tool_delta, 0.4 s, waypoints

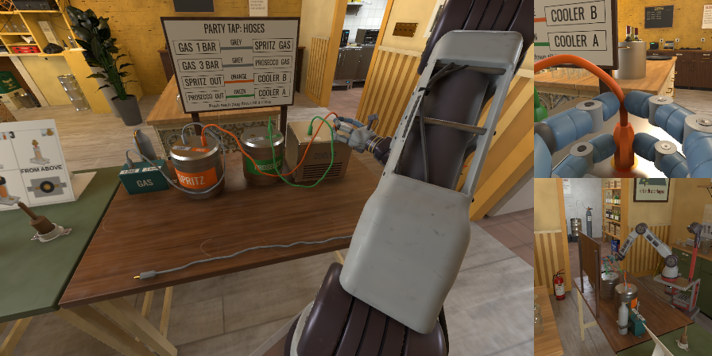R 269 320 737, -54 -5 84, 84 -1 54, 2, tips 18 -10 146, 18 9 146, -18 14 146, -18 -13 145. Base. Head -35 38. Camera 547, 0 62 79, 100 0 0

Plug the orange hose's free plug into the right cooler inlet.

R502500482497499502547t501477500i500523500m500519501r500480501
